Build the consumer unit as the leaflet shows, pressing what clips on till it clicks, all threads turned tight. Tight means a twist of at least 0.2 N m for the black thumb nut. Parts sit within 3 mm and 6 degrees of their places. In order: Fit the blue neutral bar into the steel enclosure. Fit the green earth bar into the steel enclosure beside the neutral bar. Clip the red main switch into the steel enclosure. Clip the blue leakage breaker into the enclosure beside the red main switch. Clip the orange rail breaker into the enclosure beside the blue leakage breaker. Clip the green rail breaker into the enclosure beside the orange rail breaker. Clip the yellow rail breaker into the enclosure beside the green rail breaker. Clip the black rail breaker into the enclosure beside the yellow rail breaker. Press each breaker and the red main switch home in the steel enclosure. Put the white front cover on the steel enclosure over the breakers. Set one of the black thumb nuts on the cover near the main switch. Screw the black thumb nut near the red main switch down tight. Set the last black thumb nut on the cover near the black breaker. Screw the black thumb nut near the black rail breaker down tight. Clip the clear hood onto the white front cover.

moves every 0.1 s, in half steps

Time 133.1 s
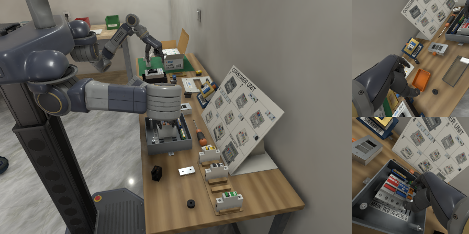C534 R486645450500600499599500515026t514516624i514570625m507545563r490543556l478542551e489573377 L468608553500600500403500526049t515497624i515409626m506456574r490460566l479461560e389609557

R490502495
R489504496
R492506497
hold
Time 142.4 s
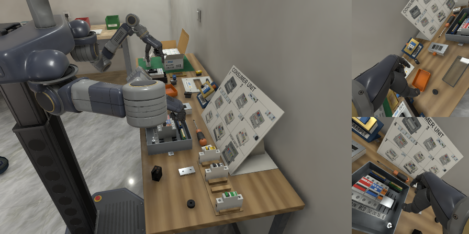C534 R495630432500600501599500516039t515510625i515584625m507544574r490541566l479539559e479560352 L468608553500600500403500526049t515497624i515409626m506456574r490460566l479461560e389609557

R549500403e424488402
R547498404e420488416
R547500404e419486427
R547500401e421484441
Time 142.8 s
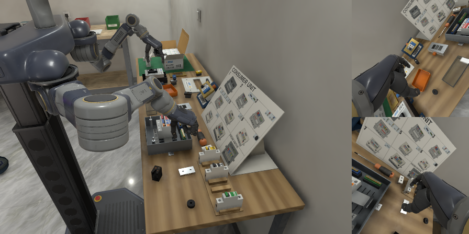C534 R506630411500600501599500516039t515510625i515584625m507544574r490541566l479539560e462557332 L468608553500600500403500526049t515497624i515409626m506456574r490460566l479461560e388609557

R549498403
R549498403
R547500404e445490473
R547500404e456488482
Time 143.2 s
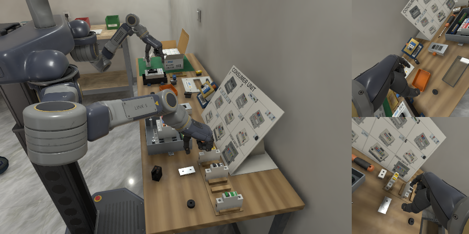C534 R517630390500600501599500516039t515510625i515584625m507544574r490541566l479539560e447555324 L468608553500600500403500526049t515497624i515409626m506456574r490460566l479461560e389609557

R547500404e464494486
R547498404499498498500e471502488
R548498406e481510490
R545502408e491520492
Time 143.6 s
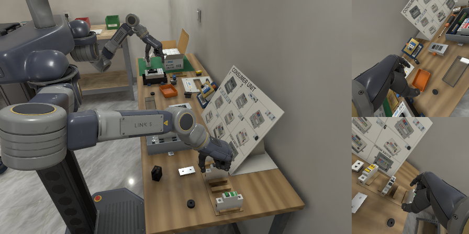C534 R528630369500600501599500516039t515510625i515584625m507544574r490541566l479539560e440555321 L468608553500600500403500526049t515497624i515409626m506456574r490460566l479461560e389609557

R536512425e496528493
R527524445e505530496
R515534469e506528498
R505536488
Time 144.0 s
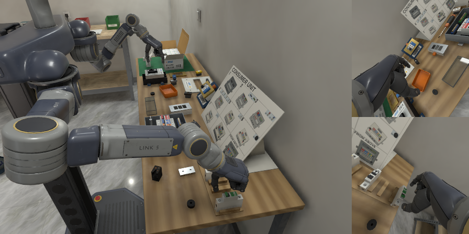C534 R534635356500600501599500516039t515510625i515584625m507544574r490541566l479539560e440561320 L468608553500600500403500526049t515497624i515409626m506456574r490460566l479461560e389609557

R499522498
R497506500
hold
R497500500
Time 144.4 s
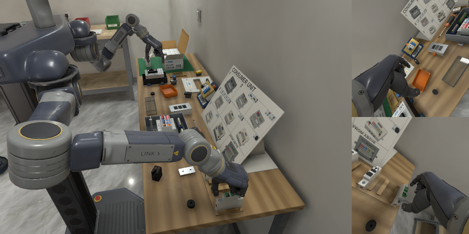C534 R534638356500600500599500516039t515510625i515584625m507544574r490541566l479539560e441563319 L468608553500600500403500526049t515497624i515409626m506456574r490460566l479461560e389609557

hold
hold
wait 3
R497498503
hold
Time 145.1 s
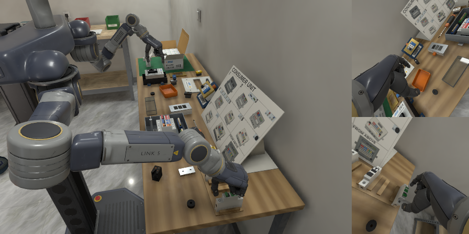C534 R534638356500600500599500516039t515510625i515584625m507544574r490541566l479539560e441563319 L468608553500600500403500526049t515497624i515409626m506456574r490460566l479461560e389609557

hold
hold
R505514503
R512530508500498500500
R511538506
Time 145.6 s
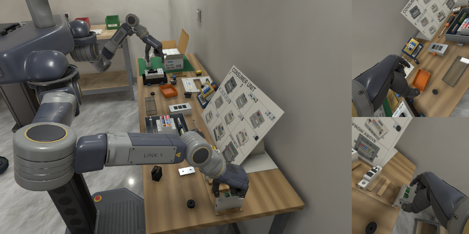C534 R536641357500600500599500517039t515510625i515584625m507544574r490541566l479539560e443565320 L468608553500600500403500526049t515497624i515409626m506456574r490460566l479461560e389609557

R503536503
R497522500
hold
hold
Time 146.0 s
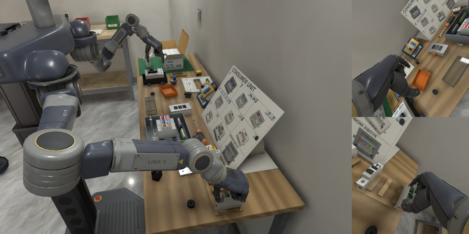C534 R536646358500600500599499517040t515509625i515585625m507544574r490541566l479539560e444568320 L468608553500600500403500526049t515497624i515409626m506456574r490460566l479461560e389609557

hold
Rt500503500i500496500
Rt500504500i500495500
Rt500499500i500495500
Ri500495500
Ri500495500
